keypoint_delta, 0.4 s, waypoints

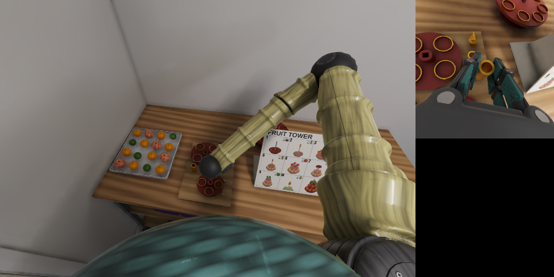R 98 720 473, 38 71 59, 84 0 -54, 25. Base. Head -13 50. Camera 817, 0 76 65, 100 0 0

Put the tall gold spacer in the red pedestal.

R573396577538500478493500501 B500500500
